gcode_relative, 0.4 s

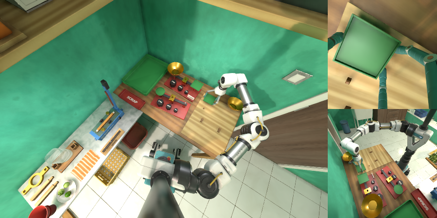R 677 -301 42, -2 -6 -100, -31 -95 6, 81, tips 0 -81 199, 25 15 205, -25 16 205. Camera 123 7 936, 37 11 -92, 26 -96 -1

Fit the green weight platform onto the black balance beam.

G91 G1 X-18.2 Y32.2 Z59.2 A0.2 B0.1 C0.2 S65.6
